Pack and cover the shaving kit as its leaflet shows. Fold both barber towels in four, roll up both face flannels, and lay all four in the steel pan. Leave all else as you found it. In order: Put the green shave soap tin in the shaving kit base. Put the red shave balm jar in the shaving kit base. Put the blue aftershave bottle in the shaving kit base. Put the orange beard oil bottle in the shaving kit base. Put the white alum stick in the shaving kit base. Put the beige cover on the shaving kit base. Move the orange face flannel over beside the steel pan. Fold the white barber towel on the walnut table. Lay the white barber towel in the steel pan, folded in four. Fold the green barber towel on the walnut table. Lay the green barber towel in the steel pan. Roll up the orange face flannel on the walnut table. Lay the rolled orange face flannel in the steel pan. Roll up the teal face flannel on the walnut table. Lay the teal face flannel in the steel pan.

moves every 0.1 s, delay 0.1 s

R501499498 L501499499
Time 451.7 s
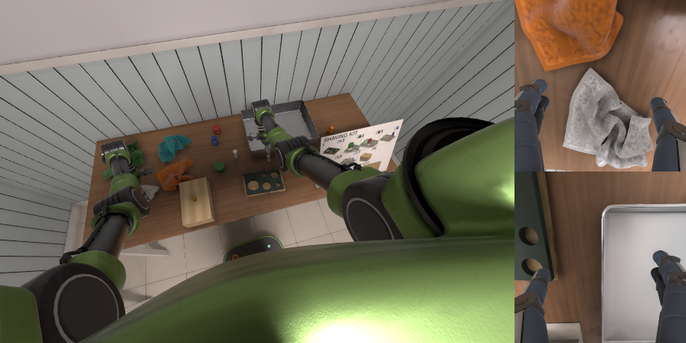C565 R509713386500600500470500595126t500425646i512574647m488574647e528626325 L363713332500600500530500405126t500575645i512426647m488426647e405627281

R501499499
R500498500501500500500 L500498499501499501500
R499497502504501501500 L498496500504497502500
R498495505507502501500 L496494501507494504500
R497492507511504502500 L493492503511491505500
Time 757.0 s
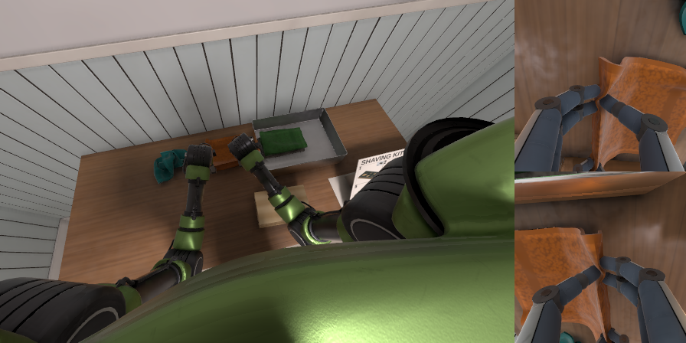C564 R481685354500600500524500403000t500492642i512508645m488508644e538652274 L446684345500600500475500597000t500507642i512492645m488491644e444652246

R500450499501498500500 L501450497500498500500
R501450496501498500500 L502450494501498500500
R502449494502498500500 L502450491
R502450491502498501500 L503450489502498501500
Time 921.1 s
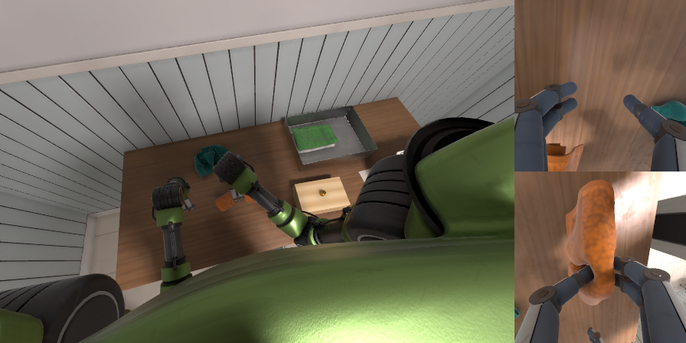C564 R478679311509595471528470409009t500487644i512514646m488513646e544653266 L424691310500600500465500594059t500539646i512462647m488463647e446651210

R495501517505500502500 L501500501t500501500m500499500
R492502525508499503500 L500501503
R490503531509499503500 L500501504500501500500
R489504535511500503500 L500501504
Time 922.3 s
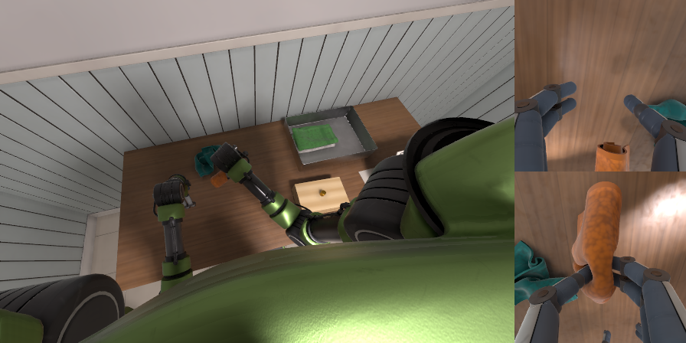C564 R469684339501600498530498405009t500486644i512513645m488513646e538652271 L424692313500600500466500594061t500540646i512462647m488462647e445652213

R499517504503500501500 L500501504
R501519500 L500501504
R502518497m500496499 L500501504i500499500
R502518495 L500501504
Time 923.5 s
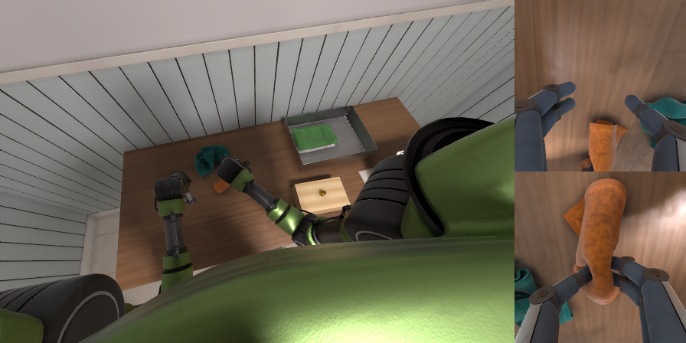C564 R470700337500600500530500405009t500486644i512513646m488513646e543653267 L424693318500600500467500594064t500541646i512461647m488460647e444652217

R503514493 L500501504
R503514493 L501501504500501500500
R503513494 L501501504i500499500
R502513494 L501501504
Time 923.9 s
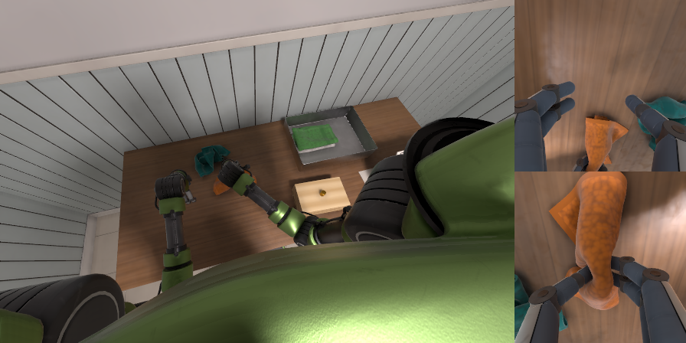C564 R471705335500600500530500405009t500486644i512513646m488513646e544653265 L424694319500600500468500595065t500541646i512460647m488460647e444653219

R502513494 L500501503
R502512494 L500501503
R502510494
R502507496 L500500502
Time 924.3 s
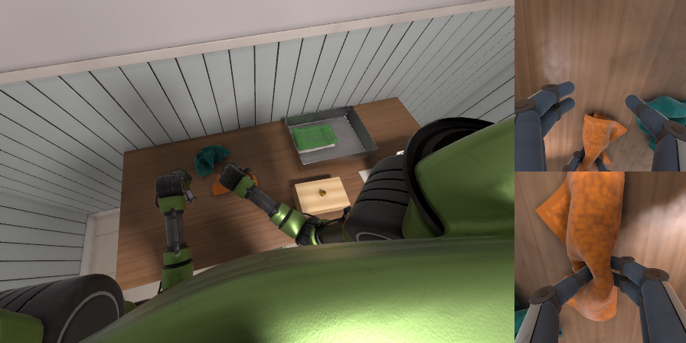C564 R471709333500600500530500405009t500486644i512513646m488513646e545653265 L424695321500600500468500595065t500541646i512460647m488460647e444653220

R501504497
R501502498
hold
hold
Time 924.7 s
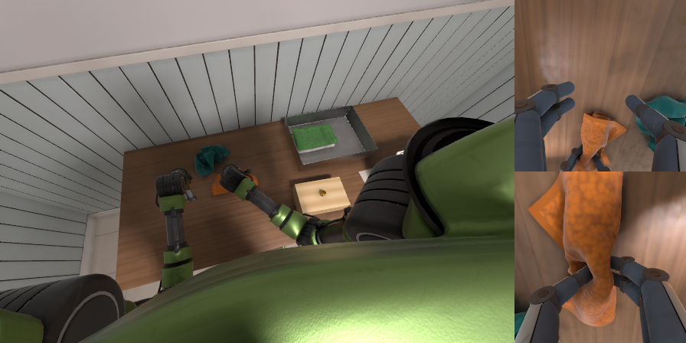C564 R471710333500600500530500405009t500486644i512513646m488513646e546653264 L424695321500600500468500595065t500541646i512460647m488460647e444653220

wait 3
Rt500503498i500498499m500499499
R500499499t500496500i500505500m500505500
Rt500491501i500509501m500509501
Rt500491501i500509501m500510501
Rt500492501i500507501m500508501
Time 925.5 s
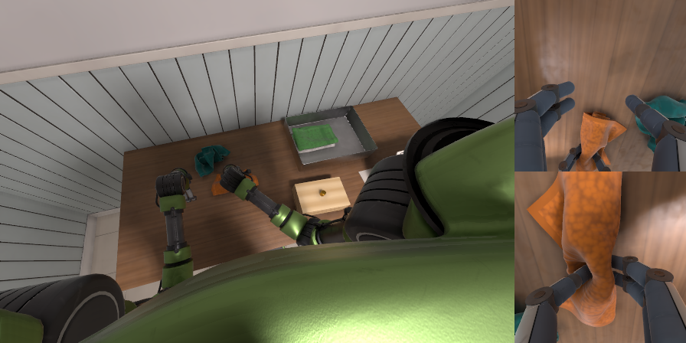C564 R471710333500600500530500405020t500481645i512518646m488518646e546653264 L424695321500600500468500595065t500541646i512460647m488460647e444653220

Rt500497500i500503500m500503500
Rt500499500
Rt500498500i500502500m500502500
R501498500
Rt500496500i500505500m500504500
R501497499i500504500
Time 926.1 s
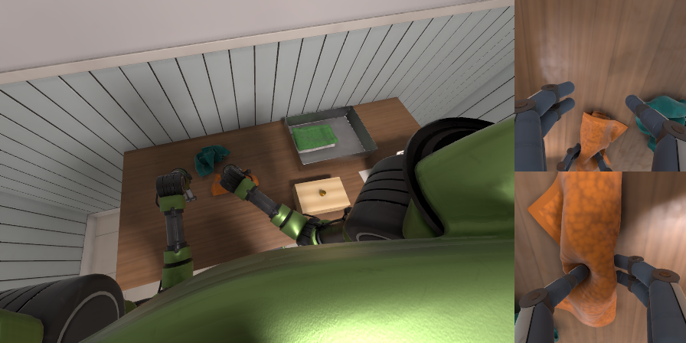C564 R471710333500600500530500405032t500474645i512524647m488524647e546653264 L424695321500600500468500595065t500541646i512460647m488460647e444653220

Rt500496500i500504500m500504500
R500497499t500496500i500503500m500504500
Rt500496500i500504500m500504500
R500497499t500496500i500504500m500504500
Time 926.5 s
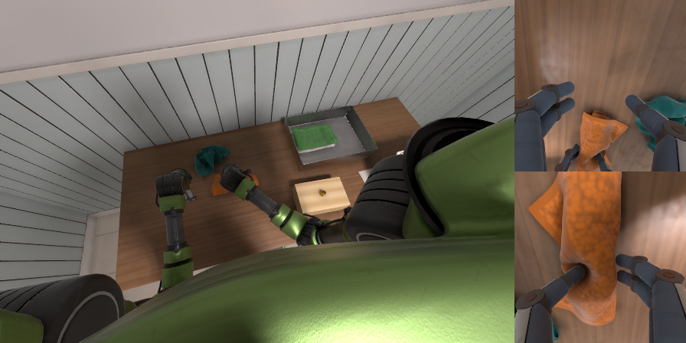C564 R471709333500600500530500405041t500470645i512528647m488529647e546653264 L424695321500600500468500595065t500541646i512460647m488460647e444653220

Rt500496500i500504500m500504500
R501497499t500496500i500504500m500504500
R501496499t500496500i500504500m500504500
R501493500t500496500i500504500m500504500
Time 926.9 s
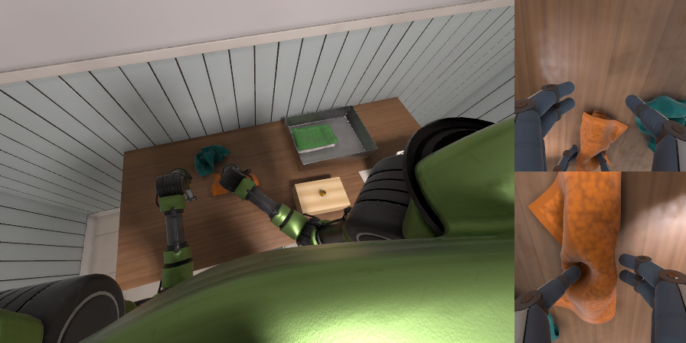C564 R471708333500600500530500405050t500466645i512533647m488533647e546653264 L424695321500600500468500595065t500541646i512460647m488460647e444653220

R501490500t500496500i500504500m500504500
R500487500
R500484499t500497500i500503500m500503500 L501499499t500501500i500499500m500499500
R501481499 L504500499500501500500
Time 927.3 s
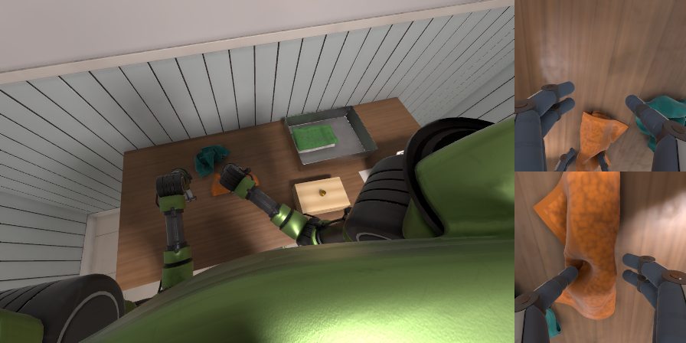C564 R471706333500600500530500405057t500462645i512536647m488537646e546653264 L424695321500600500468500595065t500541646i512460647m488460647e444653220

R502481500t500498500i500503500m500503500 L508501499499501500500
R506483501499500499500 L515502500498502499500m500499500
R510487503498500499500t500498500i500502500m500502500 L521504502497501499500t500501500i500499500
R515491506496500499500 L527504505496501499500m500499500
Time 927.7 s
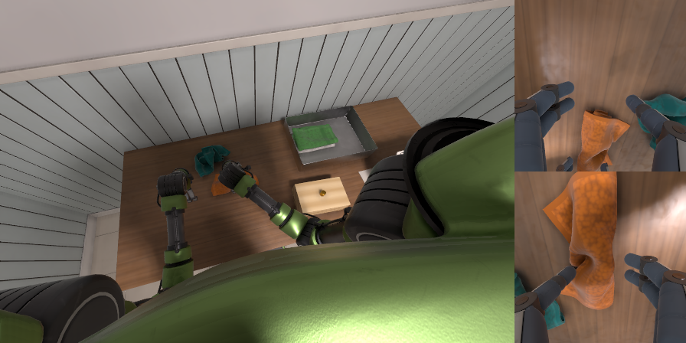C564 R472700333500600500530500405062t500460645i512539647m488539646e546653264 L425695321500600499469501595066t500542646i512459647m488459647e444653220

R520496508495500499500t500498500i500502500m500502500 L531505508496501499500
R524499510495500499500 L533506509495500498500
R527501511495500498500t500498500i500502500m500502500 L534506510495500498500t500501500i500499500m500499500
R528501511495500498500t500499500 L534506509495500498500
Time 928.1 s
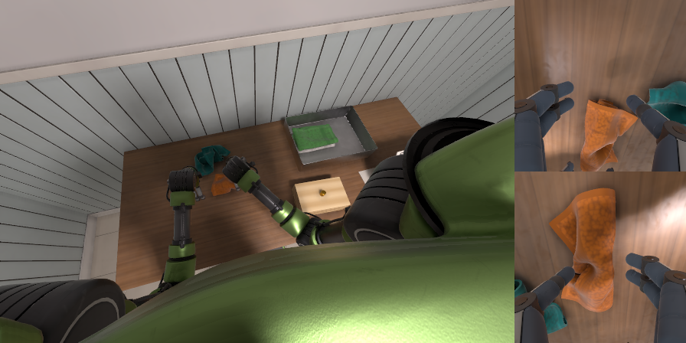C564 R477699335501600495530495405065t500458645i512541647m488541646e546653264 L434697323501600495470505595067t500543646i512458647m488459647e442653224

R527501511495500498500t500499500i500502500 L533505509495500498500
R525501510495500498500i500501500m500501500 L530504509496500498500
R522501508496500498500 L526504508496500499500
R516501506497500499500 L520503505
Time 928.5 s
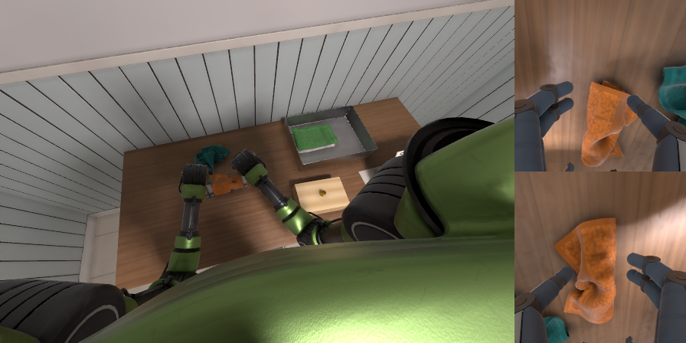C564 R486699339503599489530489405068t500457645i512542647m488542646e546653264 L445699326503599489470512595069t500543646i512458647m488458647e442653231

R511501504498500499500 L513502503498500499500
L507500501
hold
hold
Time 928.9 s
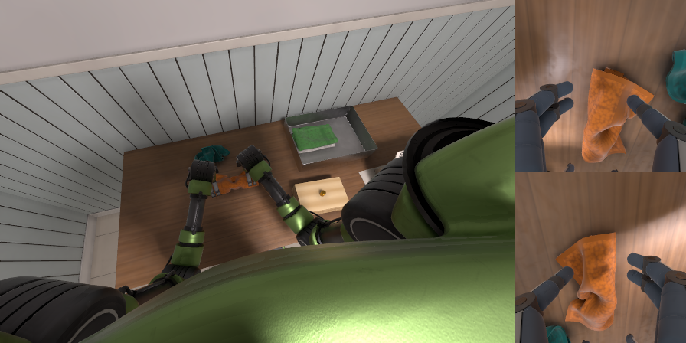C564 R490700340504599487530486406068t500457645i512542647m488542646e546653264 L450699328504599487470514594069t500543646i512458647m488458647e442653233

R500499499
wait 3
R500505500498499499500 L502506503498503500500t500501500i500499500m500498500
R499512501495499499500 L503512507495506499500t500502500i500498500m500497500
R499517502493498498500 L504517511493508498500
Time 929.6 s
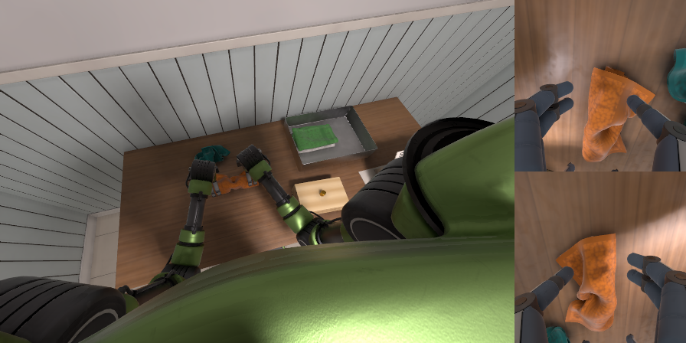C564 R490700340505599486530485406068t500457645i512542647m488542646e545653265 L450700328504599485471515595069t500544646i512458647m488457647e443653235

R498519502492498498500i500499500m500499500 L505518513492509498500t500503500i500497500m500498500
R499520503492498497500 L505519514492509498500
R499519502493498497500t500501500 L505518513493509498500t500501500i500499500
R499515500495498498500t500505500i500497500m500497500 L503514508
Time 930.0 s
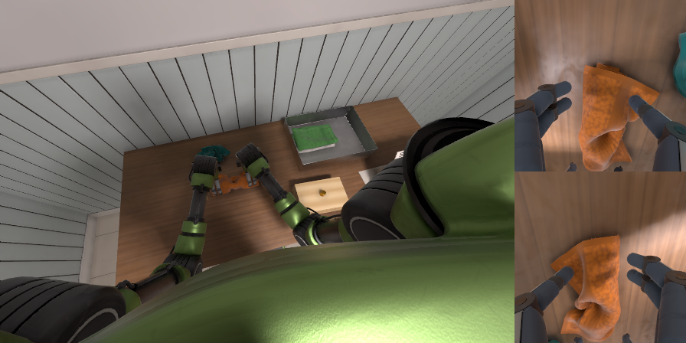C564 R489705341507597479531477408068t500457645i512542647m488542646e543653268 L451705331504597477480523595074t500546646i512455647m488455647e443653241

R500509499497499499500t500503500i500497500m500497500 L502509503498504499500t500497500i500503500m500503500
Rt500503500 L501505499500502500500i500502500m500502500
R501502498500500500500t500503500i500497500m500497500 L501502498501501500500i500503500m500503500
R500501498501500501500i500498500m500498500 Li500501500m500501500
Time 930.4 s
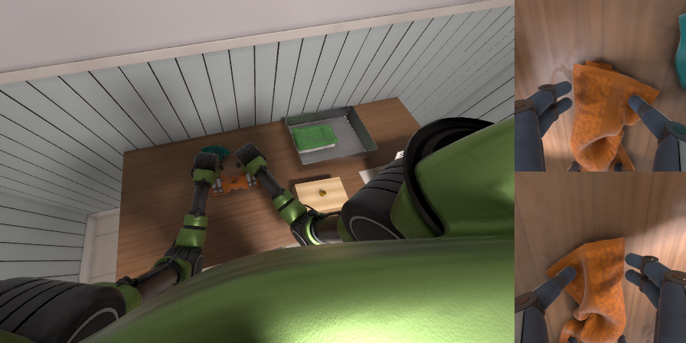C564 R489709341509596474532472409062t500460645i512539647m488539646e542653270 L452709333504596473485527595071t500545646i512456647m488457647e444652245

R500501497502500501500t500507500i500495500m500495500 L501501498502500500500t500495500i500504500m500504500
R500501497t500501500i500499500m500499500 L500501497i500505500m500505500
Rt500504500i500497500m500497500 L500501497t500495500
R501501498502500500500i500497500m500497500 L500501497501500500500t500495500i500505500m500505500
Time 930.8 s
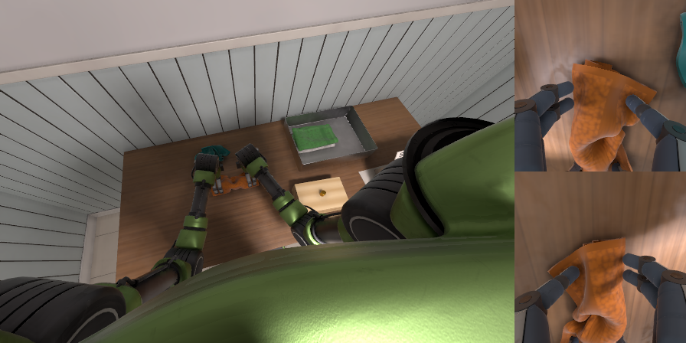C564 R489710341509597475532474409054t500465645i512536647m488536647e542653269 L452710333504597475486525596063t500540646i512460647m488461647e444652244

R501501498i500498500m500498500 L500501497502500500500t500498500i500502500m500502500
Rt500506499i500495499m500495499 Lt500494499i500504499m500504499
R501500498501500501500t500510498i500493499m500493499 L501501497t500491498i500507499m500507499
R501500497501500501500i500493499m500493499 L501501497501500501500t500490498i500508499m500508499
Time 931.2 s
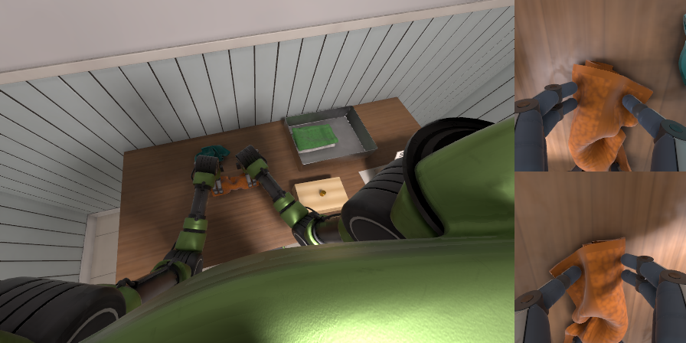C564 R489710340509597477532475409049t500467645i512534647m488534646e543653269 L452710333504597476486524596057t500537646i512463647m488464647e443652243

R501501497502500501500t500508498i500493499m500494499 L501501497501500501500t500492498i500507499m500507499
Rt500506499i500494499m500494499 Lt500493499i500507499m500507499
R501501498t500505500i500495500m500495500 L501501497501500500500t500494500i500506500m500506500
R501500498501500500500t500504500i500495500m500495500 L500501497502500500500t500495500i500505500m500505500
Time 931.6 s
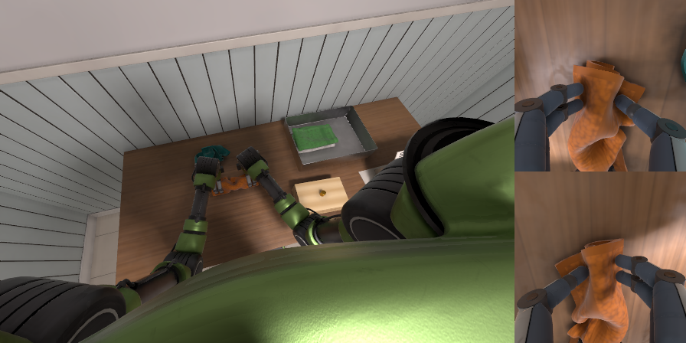C564 R489711340508597478533477408031t500478643i512526645m488526645e544653267 L452711332503597477486523596038t500527643i512472645m488472645e443652242

R501501497502500501500t500504500i500496500m500496500 L500501497t500496500i500505500m500505500
Rt500504500i500495500m500496500 Lt500495500i500505500m500505500
Rt500504500m500496500 L501500498501500500500i500505500m500505500
R500500498i500496500m500496500 L501501498501500500500t500496499i500505499m500505499
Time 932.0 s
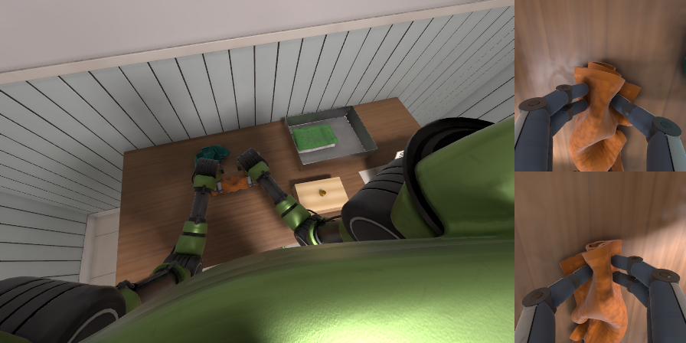C564 R490711339507598480533478408021t500482643i512521645m488521645e545653266 L452711331503598479486522597026t500521643i512478645m488478645e443653240

R501501498501500500500t500504499i500496499m500495499 L501501497502500500500t500496499i500505499m500505499
Ri500495499 Lt500496499i500505499m500505499
R501500498501500500500t500504499m500496499 L500500498
Lt500497500
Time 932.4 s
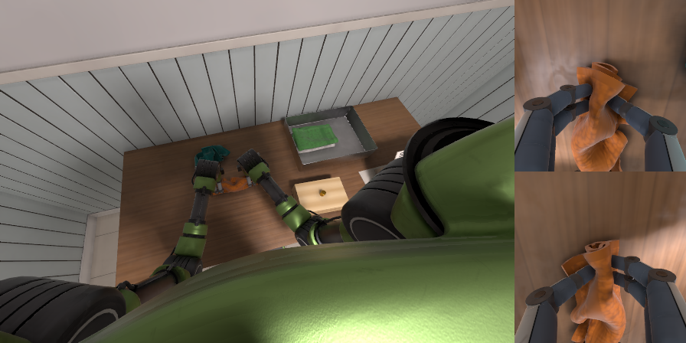C564 R490711339507598481533479408015t500485643i512517645m488518645e545653266 L452711331503598480486520597017t500516643i512482645m488483645e443653239

R500500499 Lt500497500i500503500m500503500
Rt500502500m500497500
Rt500501500i500498500m500498500 Lt500498500
Rt500500501i500499500m500499500 Lt500500501i500502500m500501500
Rt500499501 Lt500501501i500501500
Rt500499501i500500501m500500501 Lt500501501m500500501
R500500499t500499501m500501501 Li500501500
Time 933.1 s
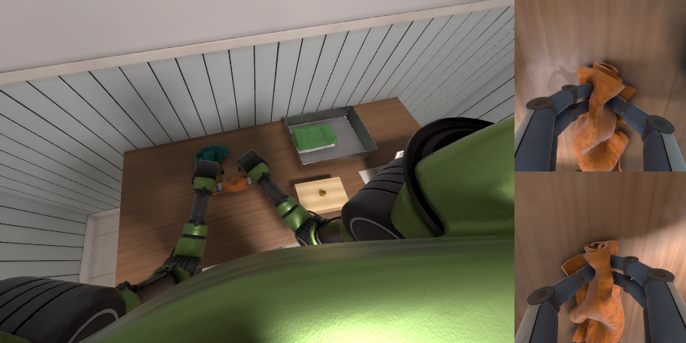C564 R490711339507598481533480408017t500483645i512518647m488518646e545653266 L452711331503598480486520597018t500517644i512482646m488483647e443653239

Lt500501500
Lt500501500i500501500
Rm500499500 Li500501500
Lt500500501
Li500501500m500500499
hold
R500500499502500501500 L500499499501500501500t500498499i500503499m500502499
R500498499504500502500t500499500 L500498499504499501500i500502499m500501500
R501497498506500502500t500501500i500499500 L500496498506499501500t500496499i500504499m500504500
R501496499508500503500t500504499i500496499m500497499 L500495497508499501500t500493498i500506499m500506499
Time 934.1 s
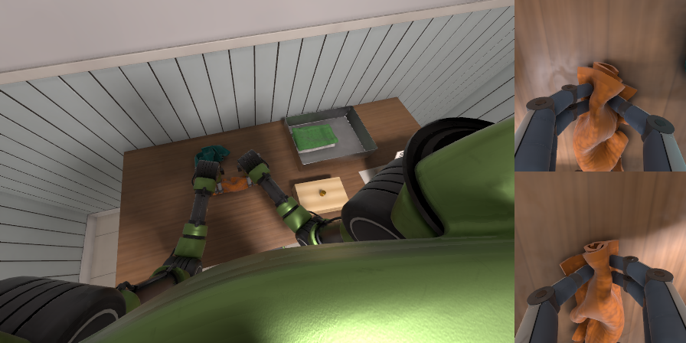C564 R490711339506598482533481407017t500483645i512518647m488518646e546653265 L452711331503598482485519597018t500517645i512482646m488483646e443653238

R501494499508500503500t500508497i500494498m500494498 L500494497508498501500i500506498m500506498
R501492499507501503500t500508497i500493498 L499492496508497501500t500494498i500506498m500506498
R501490500507501502500m500494498 L498490496507495502500t500494498
R502489501507501502500 L498489495507495502500
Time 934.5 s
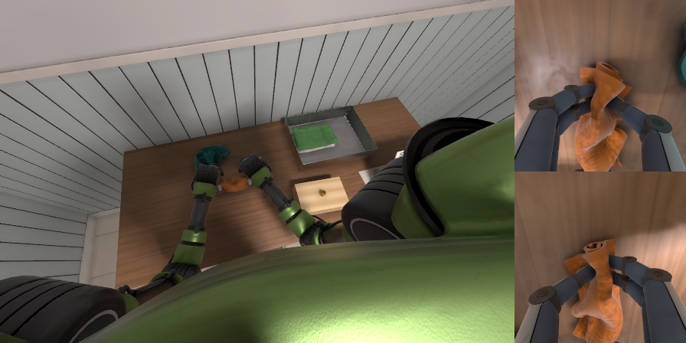C564 R490709339503600491533490406011t500487644i512514646m488515645e549653261 L452709331502600491483509598011t500514644i512486645m488486645e442653232

R502488501506501502500m500496499 L498488495506495502500
R502488501506501502500 L498488495506495501500
R502487501505501502500t500506498 L498487495505495501500
R502487500m500496499 L498487496504496501500
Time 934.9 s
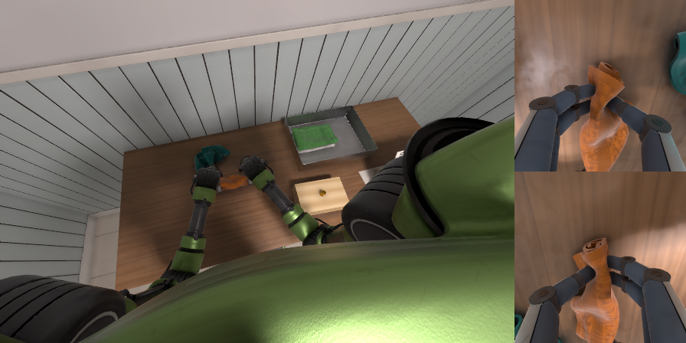C564 R490706340501600497532497405010t500487644i512514646m488514645e551653259 L451706329501600497478503597010t500513644i512486645m488486645e442653229

R502486501502501501500 L498487496502496501500
R502486501i500496499 L497486497
R502485501 L497486497500497500500i500504499
R502485501500501500500t500505498 L497485498
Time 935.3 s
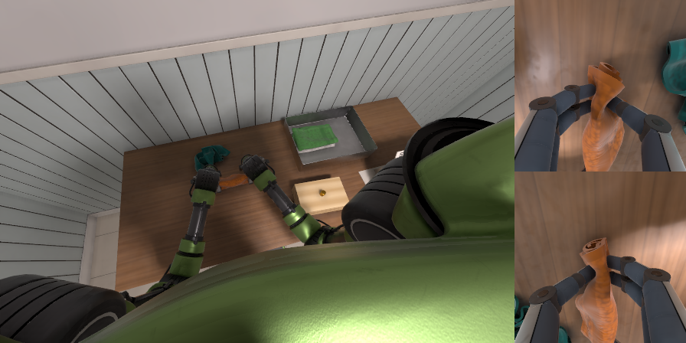C564 R491702341500600500531500405010t500487644i512514646m488514645e552653258 L451702329500600500473500596010t500513644i512486645m488486645e442653227

R502485501 L497486497500498500500
R502485501i500497499m500497499 L496485497500498500500i500504499
R502488500 L497488497500498500500
Rt500504498 L498492498
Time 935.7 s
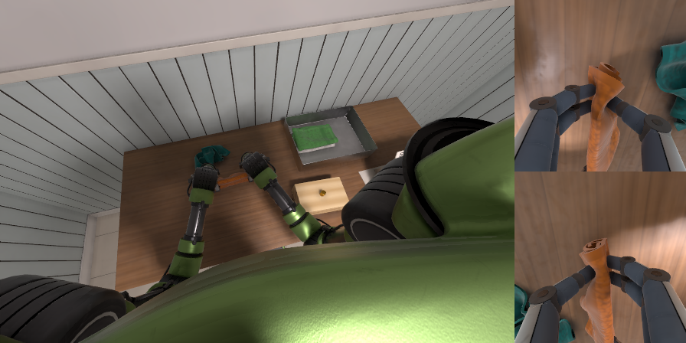C564 R491698341500600500531500405010t500487644i512514646m488514645e551653258 L450698328500600500471500596010t500513644i512486645m488486645e442653226

Rt500504499
hold
Rt500505498i500496499m500496499
hold
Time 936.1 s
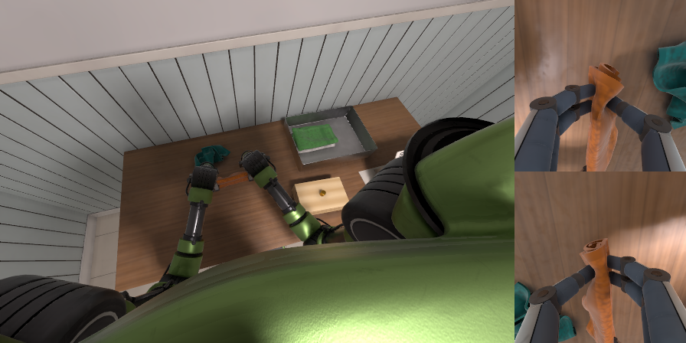C564 R491696341500600500531500405010t500487644i512514646m488514646e551653258 L450696328500600500470500595010t500513644i512486645m488486645e442653227

Rt500504498i500497499m500497499
R501501500501501500500t500503499i500498499 L499501499501500501500
R501504500503500500500 L499504499503500501500t500496498m500504499
R500507500505500501500t500504499i500497499 L499507500504500502500
R500509500506500501500 L500509501505500502500t500496499
R499510501506500502500 L500509501506500502500t500496499i500503499m500503499
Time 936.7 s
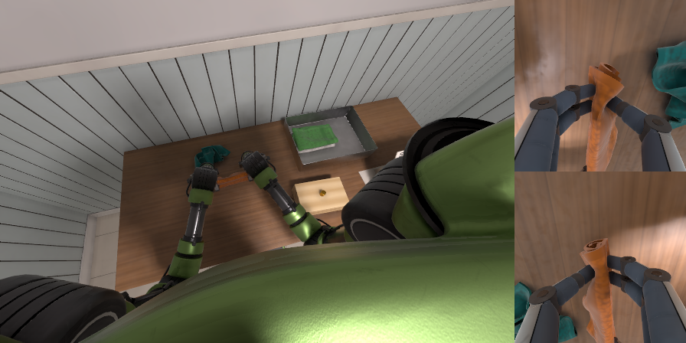C564 R491697341499600502530502405011t500486644i512514646m488514646e552653258 L449697328500600502470498595010t500513644i512486645m488486646e441653226

R499510501506500502500t500501500i500499500m500499500 L500510501506500502500t500499500i500501500m500501500
R500510499508500503500t500498501i500501501m500501501 L500510499509500503500t500502501i500499501m500499501
R501510496512500504500t500497501i500502501 L501510496512500504500t500503501i500498501m500498501
R502510493516500505500m500501501 L502510493515500505500i500498501
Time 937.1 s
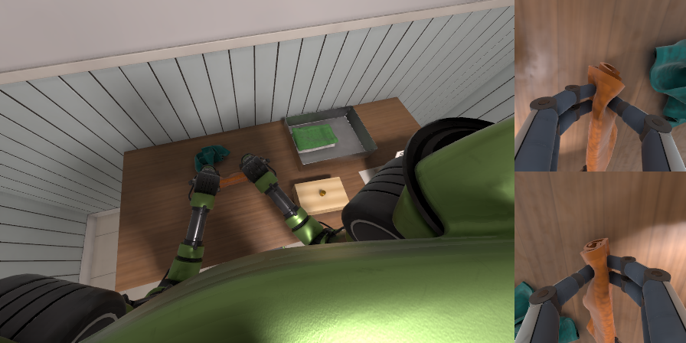C564 R491700342497599510530510405013t500484645i512515646m488515646e555653254 L449700329497599510470489595013t500516645i512486646m488485646e440653221

R503510490518500506500t500499500 L503510490517500506500m500499500
R503509489518500506500 L503510490518500506500
R503510490518500506500 L504510490519500506500
R503509490518500506500 L504509490518501505500
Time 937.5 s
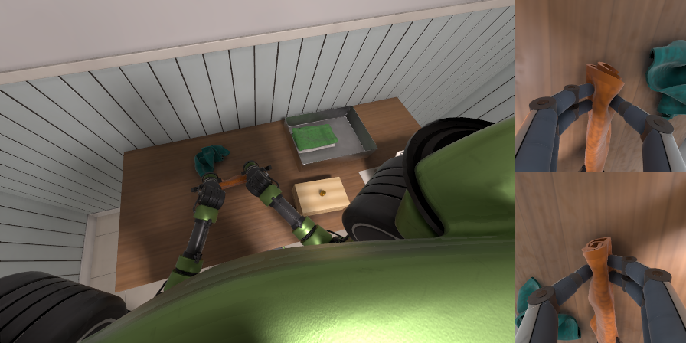C564 R491703341492596526529527408016t500482646i512516647m488516647e561651249 L450703327491596525471473592016t500517645i512484647m488484647e438652214

R503508488517499505500 L504508489517501505500
R504507487515499505500 L504507487515501504500
R504507486514499505500 L504507486515500504500
R504507486514500505500t500501500 L505506486514500504500m500501500
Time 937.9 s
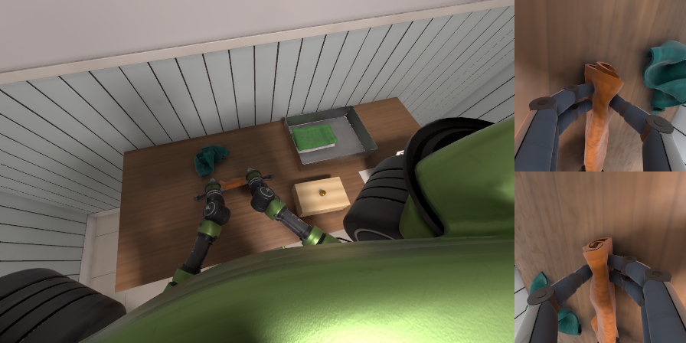C564 R492706338487589543527545415017t500482646i512516647m488516647e569649245 L451706325486590542473455585017t500517645i512484647m488484647e433650206

R504507486514500505500t500501499 L505507487514500504500t500499500
R504506487514500505500t500502499 L505506487514500505500
R503506488514500505500 L504506488514500505500
R503505490512499504500 L504505490512501504500
